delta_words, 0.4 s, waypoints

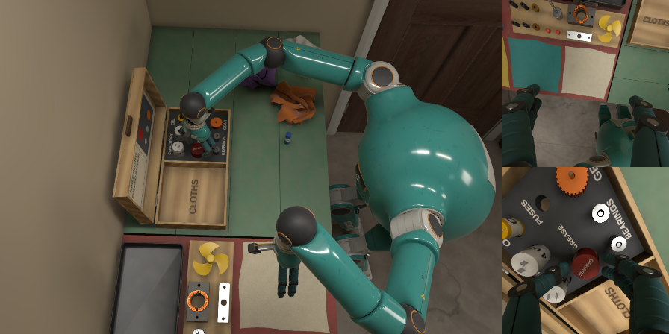R -116 1311 706, -1 100 1, 84 1 -55, 47, tips 0 -33 145, 12 32 146, -12 32 147. L 114 1031 271, 0 100 0, -7 0 100, 126, tips 0 75 145, 12 -74 147, -12 -74 147. Base. Camera 2126, 4 90 44, 100 -4 0

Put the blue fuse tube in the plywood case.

R right 1 up 32 tipaway 0t500500500i500500500m500500500 L right 0 B500501500
